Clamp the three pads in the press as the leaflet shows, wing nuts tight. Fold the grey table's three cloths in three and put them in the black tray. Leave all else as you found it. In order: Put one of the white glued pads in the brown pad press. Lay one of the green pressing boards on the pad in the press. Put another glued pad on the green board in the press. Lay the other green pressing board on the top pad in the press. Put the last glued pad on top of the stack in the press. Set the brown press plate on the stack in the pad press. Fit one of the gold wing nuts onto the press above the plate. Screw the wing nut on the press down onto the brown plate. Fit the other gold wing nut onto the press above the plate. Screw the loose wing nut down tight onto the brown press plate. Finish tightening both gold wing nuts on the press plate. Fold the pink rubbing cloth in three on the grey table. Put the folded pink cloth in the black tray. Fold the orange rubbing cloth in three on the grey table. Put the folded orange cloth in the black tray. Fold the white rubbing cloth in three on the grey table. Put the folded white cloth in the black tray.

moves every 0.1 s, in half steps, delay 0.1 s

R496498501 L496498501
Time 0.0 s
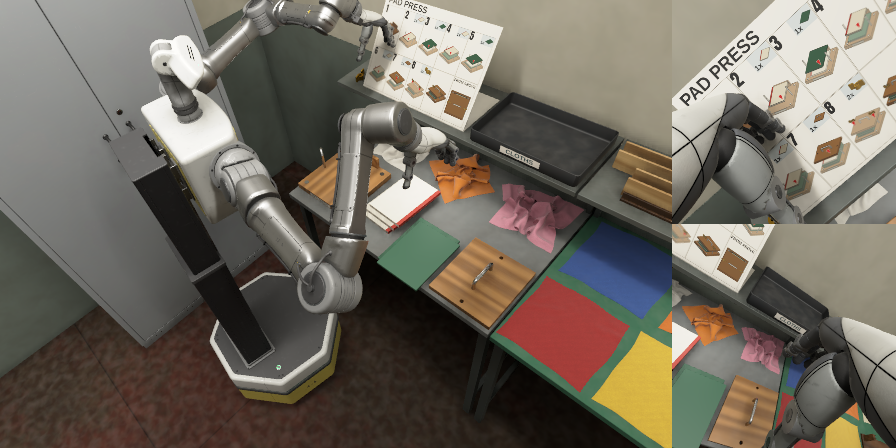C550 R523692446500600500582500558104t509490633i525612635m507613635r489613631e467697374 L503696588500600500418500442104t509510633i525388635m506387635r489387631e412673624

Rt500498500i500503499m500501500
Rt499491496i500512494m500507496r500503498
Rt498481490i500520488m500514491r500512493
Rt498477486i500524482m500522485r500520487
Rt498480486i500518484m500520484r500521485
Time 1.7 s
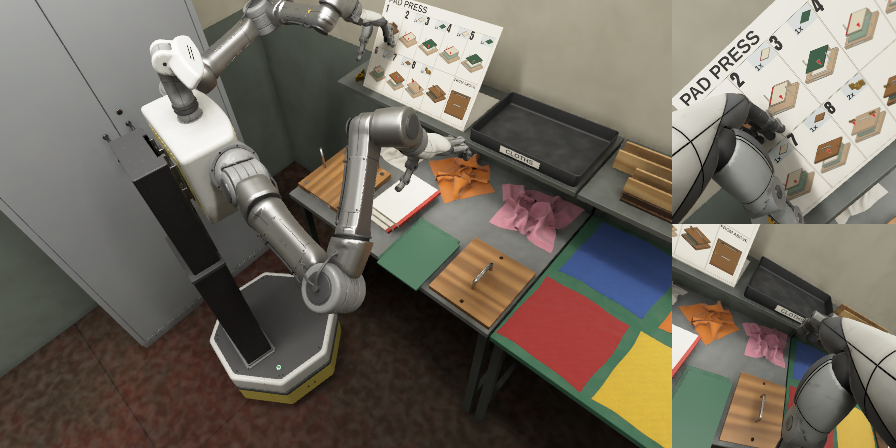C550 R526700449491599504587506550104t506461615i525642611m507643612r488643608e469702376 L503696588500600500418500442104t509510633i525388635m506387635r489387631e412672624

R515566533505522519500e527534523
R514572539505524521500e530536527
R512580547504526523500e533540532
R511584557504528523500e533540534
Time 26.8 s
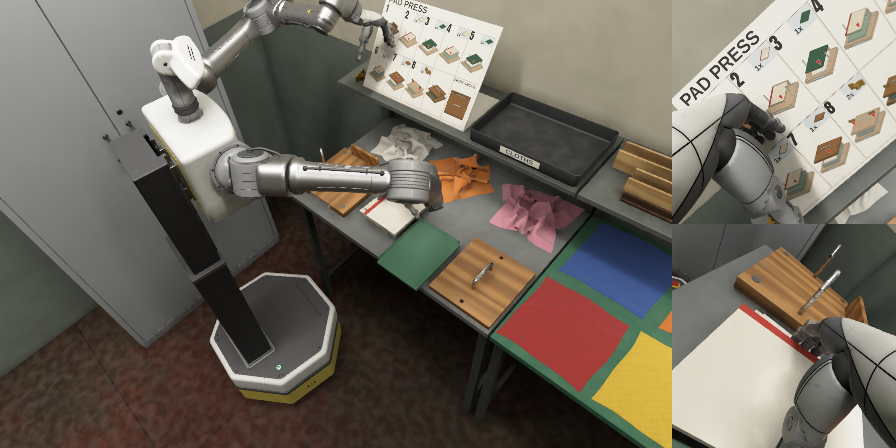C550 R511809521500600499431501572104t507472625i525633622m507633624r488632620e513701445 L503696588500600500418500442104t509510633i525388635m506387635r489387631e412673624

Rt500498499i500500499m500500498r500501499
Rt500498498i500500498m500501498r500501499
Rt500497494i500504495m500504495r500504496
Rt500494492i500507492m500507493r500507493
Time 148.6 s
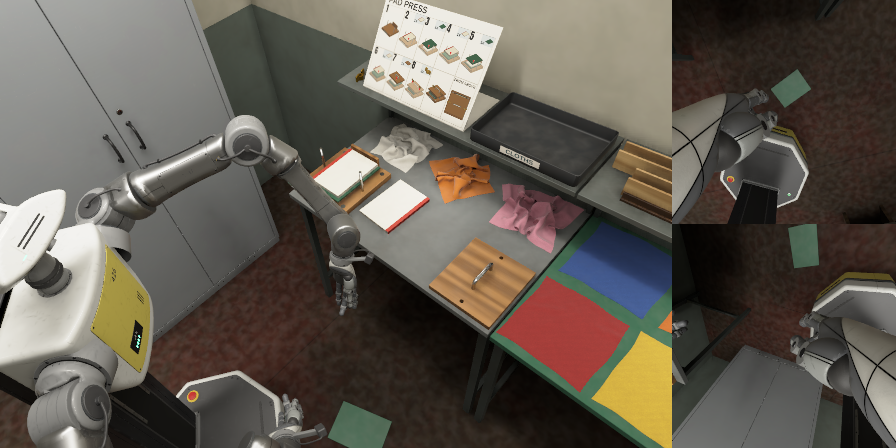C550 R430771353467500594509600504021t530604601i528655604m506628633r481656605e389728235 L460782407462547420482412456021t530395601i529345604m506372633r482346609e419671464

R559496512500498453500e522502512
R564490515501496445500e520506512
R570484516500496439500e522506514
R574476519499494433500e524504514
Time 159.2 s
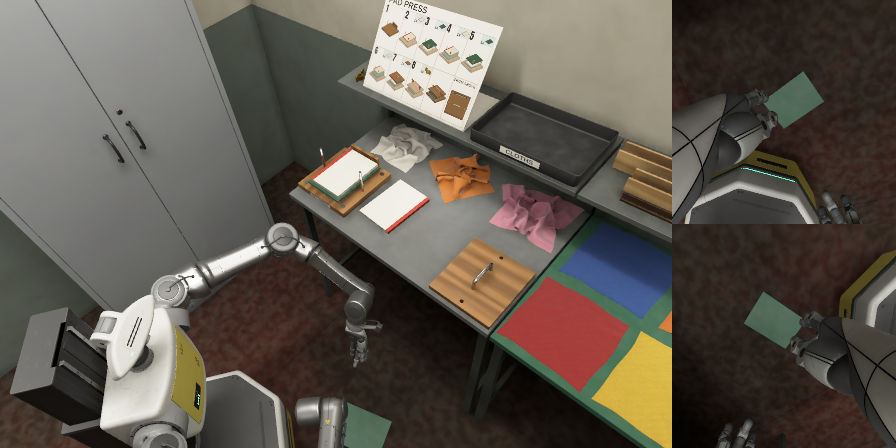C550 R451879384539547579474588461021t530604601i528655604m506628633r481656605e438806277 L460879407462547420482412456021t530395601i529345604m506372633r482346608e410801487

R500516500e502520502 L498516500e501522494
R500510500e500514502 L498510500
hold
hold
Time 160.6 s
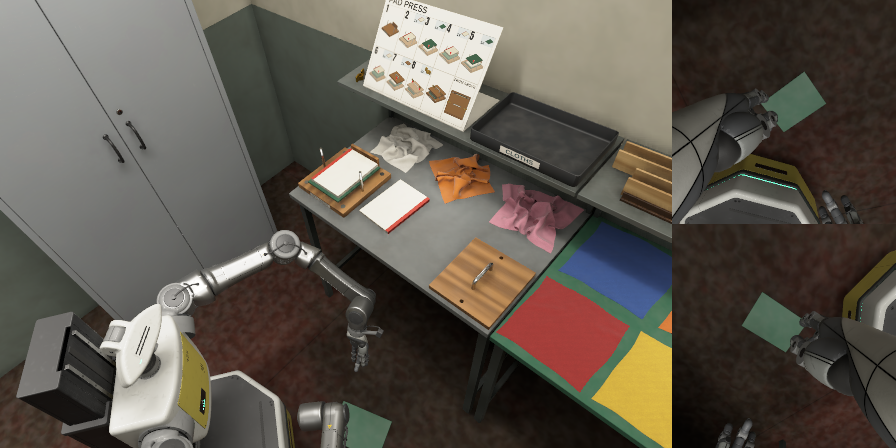C550 R451889384539547579474588461021t530604601i528655604m506628633r481656605e438816277 L460889407462547420482412456021t530395601i529345604m506372633r481346608e410811487

R500552500e499552504 L500552500e503552494
R498552498e500552502 L500552500e503554494
R498548500e500550502 L500546500e501552496
R498538500e500544502 L498538500e500546498
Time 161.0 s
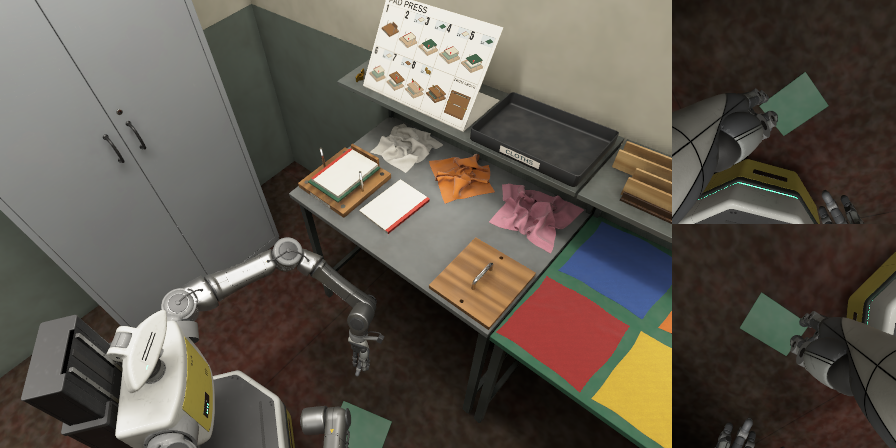C550 R451900384539547579474588461021t530604601i528655604m506628633r481656605e438826278 L460900407462547420482412456021t530395601i529345604m506372633r481346608e410821486

R498536500e502542502 L498536500e500544498
R498542500e502546502 L498542500e500548498
R500546500e502550502 L500546502e501550496
R500546500e500550502 L500546500e501550496
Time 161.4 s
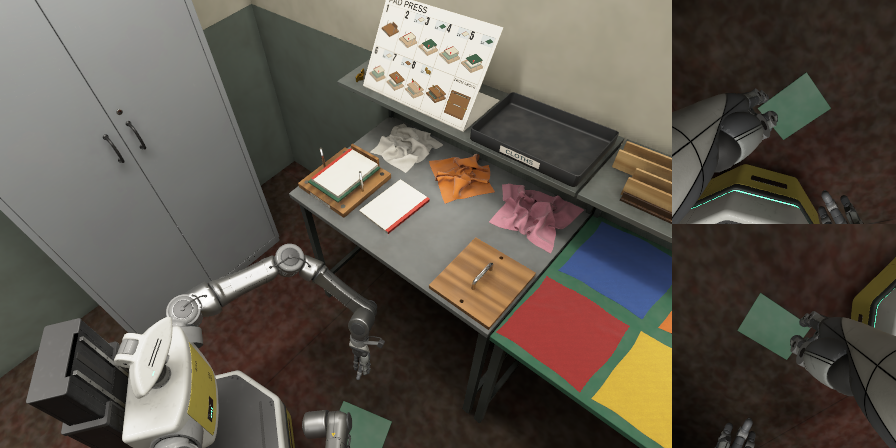C550 R451909384539547579474588461021t530604601i528655604m506628633r481656605e438835278 L460908407462547420482412456021t530395601i529345604m506372633r481346608e410830487

R498542500e500546502 L500540500e501546496
R498538500e502542502 L498538500e501544496
R498542500e502544502 L498542500e500546498
R500546500e502548502 L498546500e500552498
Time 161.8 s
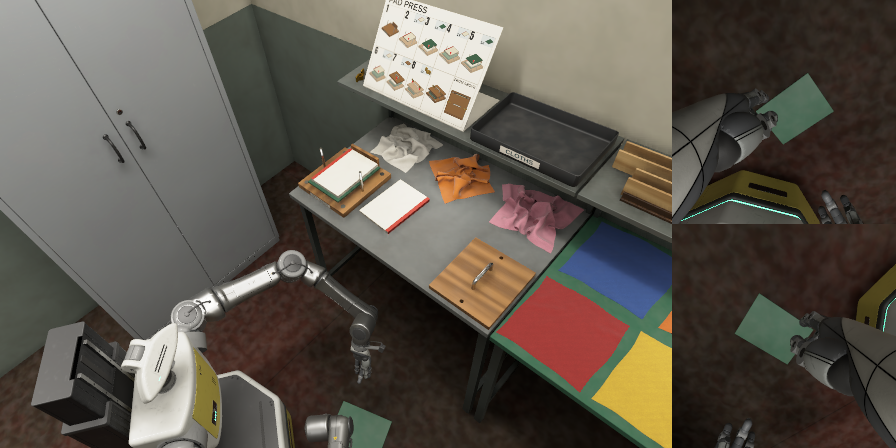C550 R451918384539547579474588461021t530604601i528655604m506628633r481656605e438844278 L460917407462547420482412456021t530395601i529345604m506372633r481345608e410839487

R500548500e500552502 L500546500e500552498
R498542500e500550502 L500544500e500550498
R498544500e500548502 L498544500e500550498
R500542500e502546502 L498542500e500548498
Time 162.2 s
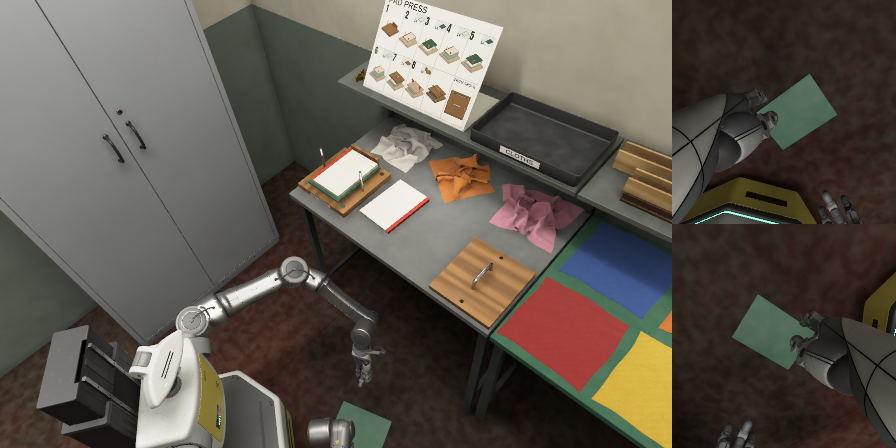C550 R451927384539547579474588461021t530604601i528655604m506628633r481656605e438854277 L460927407462547420482412456021t530395601i529345604m506372633r481345608e410849487

R500544500e502548502 L500544500e501548496
R498546500e502550502 L500546500e501550496
R498548500e500550502 L498546500e500552498
R500542502e500548502 L498542500e500548498
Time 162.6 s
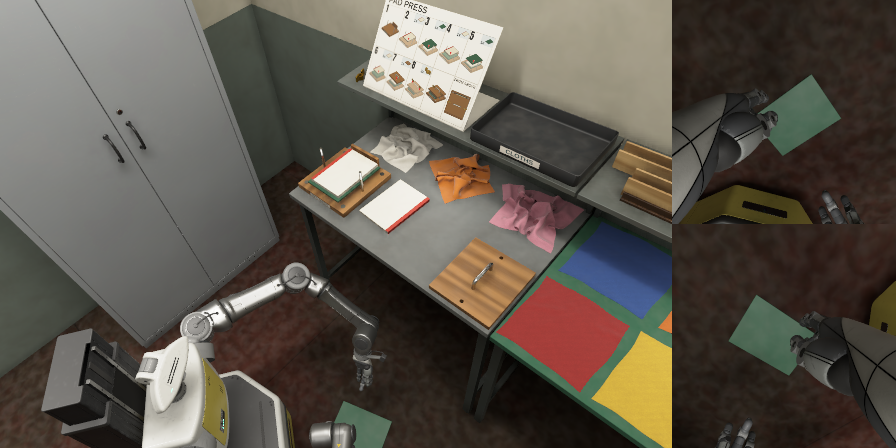C550 R451936384539547579474588461021t530604601i528655604m506628633r481656605e438861278 L460936407462547420482412456021t530395601i529345604m506372633r481345608e410856486

R500538500e502544502 L500540500e500544498
R498540500e502544502 L500540500e500546498
R498544500e502546502 L500542500e500550498
R500546500e500550502 L498546500e500552498
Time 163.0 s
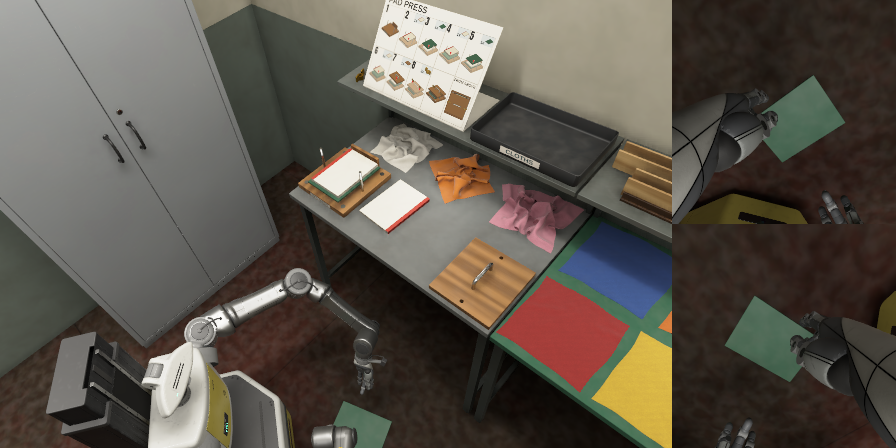C550 R451946384539547579474588461021t530604601i528655604m506628633r481656605e438873278 L460946407462547420482412456021t530395601i529345604m506372633r481345608e410868487

R500544500e500548502 L498544500e500548498
R500542500e500546502 L500542500e500546498
R498542500e500546502 L500540502e500546498
R498538500e500544502 L500538500e500544498
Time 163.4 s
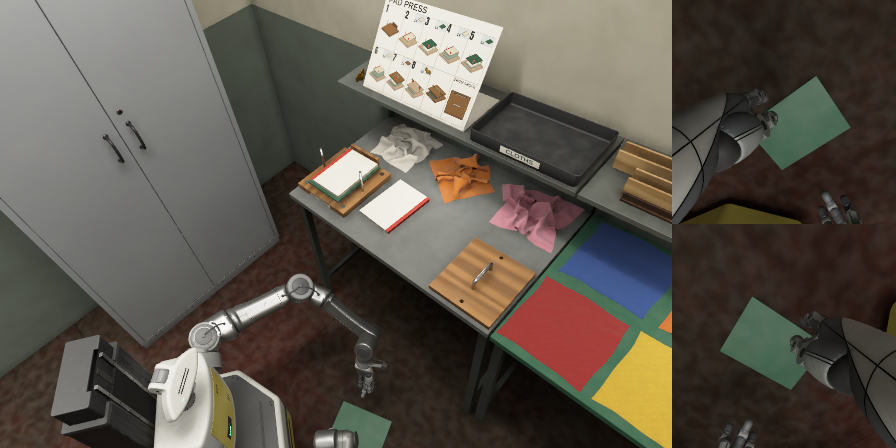C550 R451956384539547579474588461021t530604601i528655604m506628633r481656605e438882278 L460955407462547420482412456021t530395601i529345604m506372633r481345608e410877486

R498540500e500544502 L500540500e500546498
R500538500e502542502 L498540500e500544498
R500542500e502546502 L498542500e500548498
R500542500e500546502 L500540500e500548498
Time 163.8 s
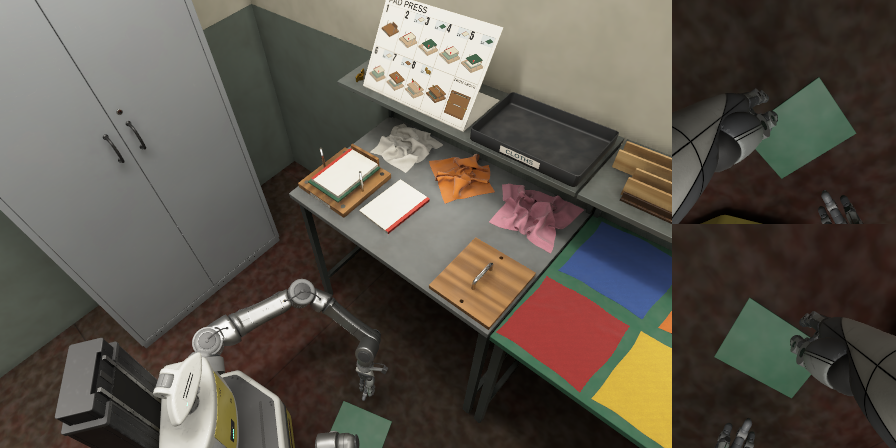C550 R451964384539547579474588461021t530604601i528655604m506628633r481656605e438891278 L460964407462547420482412456021t530395601i529345604m506372633r481345608e410886487

R500538500e500542502 L500538500e500544498
R500530500e502536502 L500532500e500538498
R500524500e502532500 L498526500e500532500
R498516500e500524500 L500516500e500524500
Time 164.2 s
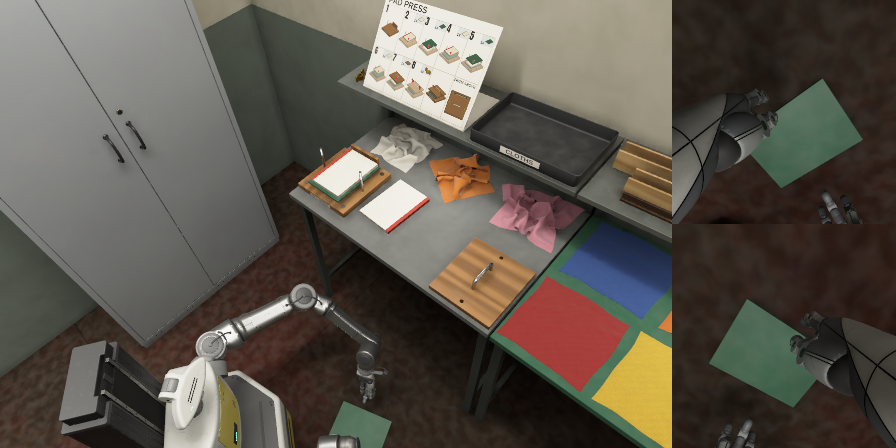C550 R451972384539547579474588461021t530604601i528655604m506628633r481656605e439898277 L460972407462547420482412456021t530395601i529345604m506372633r481345608e410893487

R500508500 L500506500
R500502500
hold
hold
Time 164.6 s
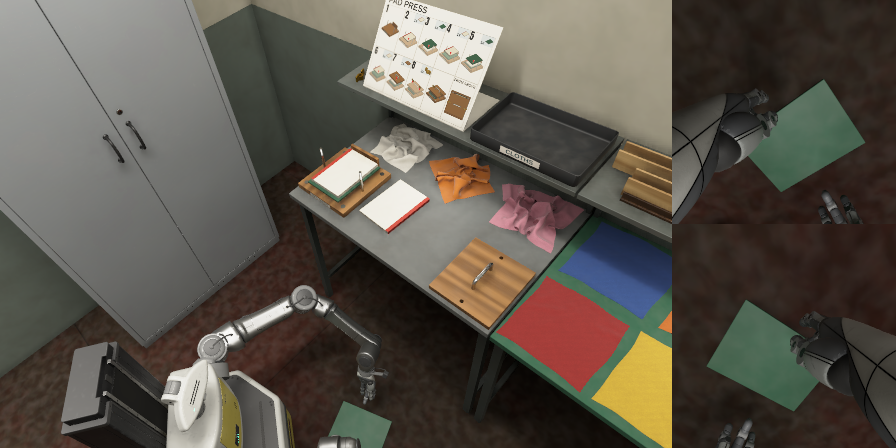C550 R451974384539547579474588461021t530604601i528655604m506628633r481656605e438899277 L460973407462547420482412456021t530395601i529345604m506372633r481345607e410894487

hold
R501510504498498500500 L495508493500502500500
R502520511496496499500 L492520487502504500500
R502528514496494499500 L489528482502504500500
R501532516498494500500 L489530480504504501500
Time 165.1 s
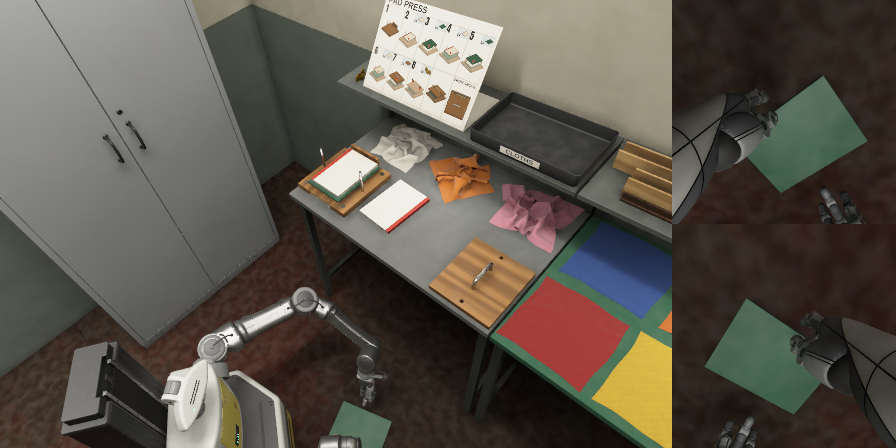C550 R451977386538548579475587459021t530604601i528655604m506628633r481656605e439901280 L459977405461548421481412456021t530395601i529345604m506372633r481345607e411896485

R501534516498494502500 L488534478504506501500
R501534516496494501500 L490534478504506499500
R502532512 L490534484502504498500
R503530509498496500500 L492532488
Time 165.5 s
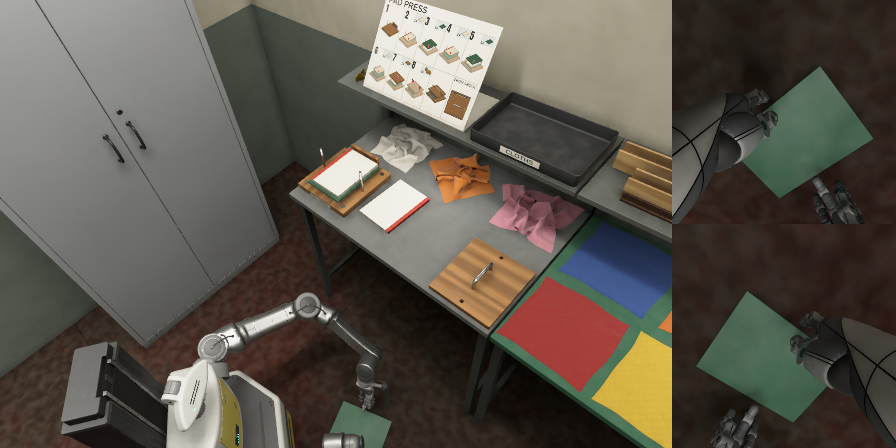C550 R452985389534550580476586456021t530604601i528655604m506628633r481656605e440906284 L456984401458549424480413455021t530395601i529345604m506372633r481345607e413900481

R503526505 L495528493500502500500
R499522504 L497522493
R500518502 L498518498
R500514500 L498516498
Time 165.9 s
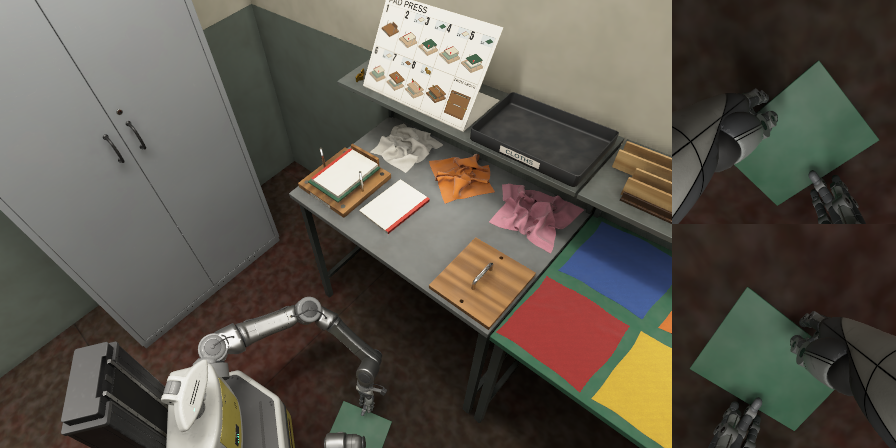C550 R452990390533550580476586455021t530604601i528655604m506628633r481656605e440909286 L456989400457549425479413455021t530395601i529345604m506372633r481345607e413904479

R500506500
hold
L500498500
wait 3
R502498500
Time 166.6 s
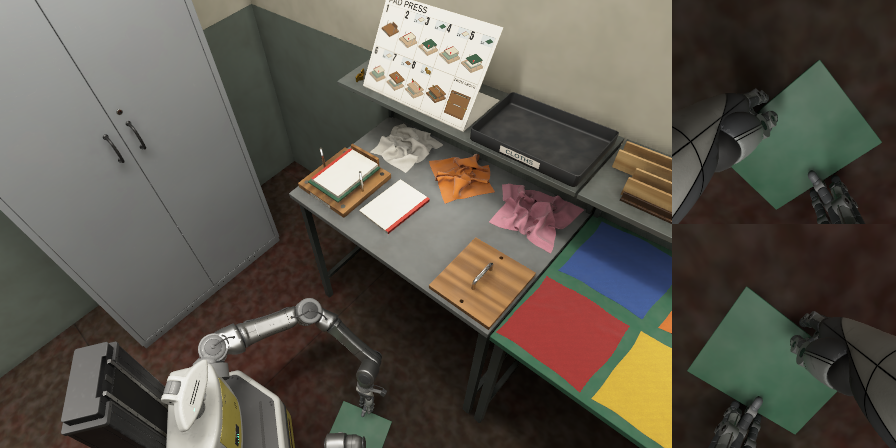C550 R452991390533550580476586455021t530604601i528655604m506628633r481656605e440910286 L456991400457549424479413455021t530395601i529345604m506372633r481345607e413905478

hold
hold
hold
R502500502502500498500 L498500498
R503500505505500497500 L497498493498500502500
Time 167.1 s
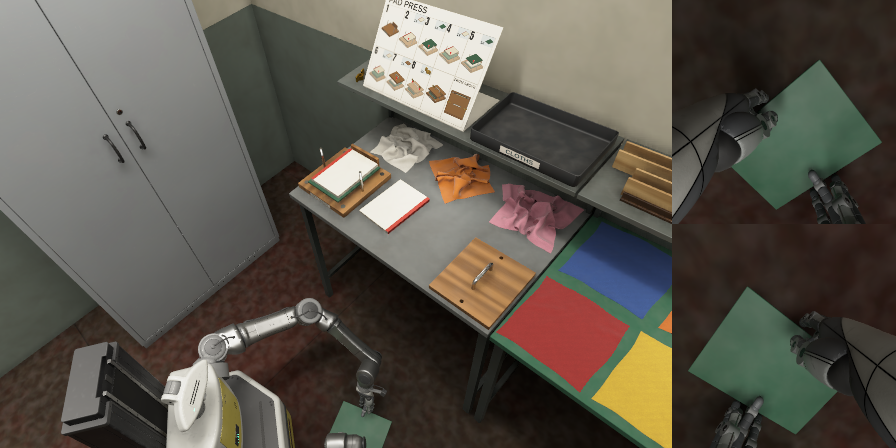C550 R452991391533550580477587456021t530604601i528655604m506628633r481656605e440910286 L456991399457549424479413455021t530395601i529345604m506372633r481345607e413905478

R503496505511500494500 L497494495489500506500
R500492502515500492500 L498492498482500509500
R500490502520500491500i501498503 L498492498480500509500i500502502
R501490504522500490500i501496505r501498503e484514473 L497492495480500509500i500503504r500501501
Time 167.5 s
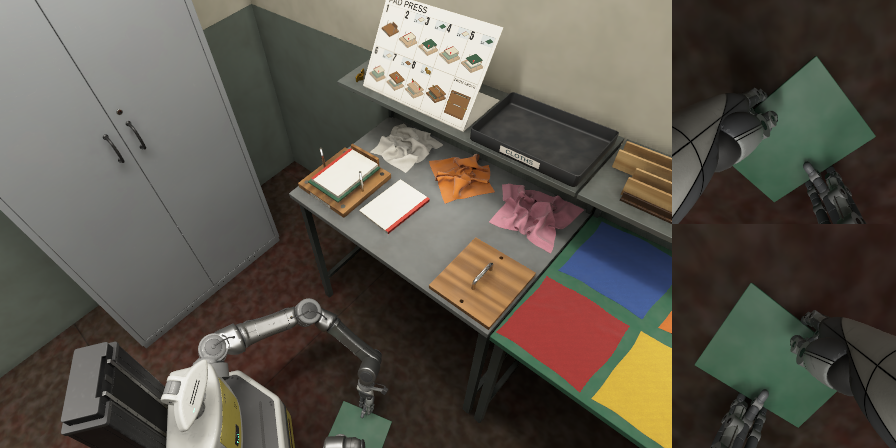C550 R452989391535542584480591463023t530604601i528658600m506628633r481659602e438912283 L456989399455541421483409462022t530395601i528342600m506372633r481342604e411908480

Ri500494507 L495494495483500507500i501505506
R501498506511500494500i501492510r500495506 L493498493
Ri500493509r500496505 Li501506508r500503503
Ri500492509 Li501507508
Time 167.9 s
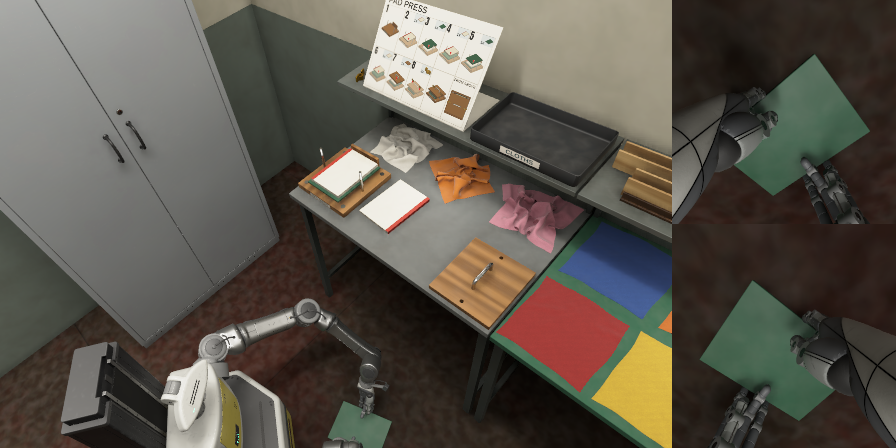C550 R452988390536538585482592466023t530604601i529659599m506628633r481660601e437912280 L456988400455537419484407466023t530395601i528341599m506372633r481341603e410910480

R505498509i500493509r500497504 L495500491491500505500
R502496502515500492500 L496496497485500508500r500502502
R497490495524500488500r500498503 L499492504478500512500i501507508r501502502
R494488487533500485500i500492510r501497504 L503488509469500515500r501501501
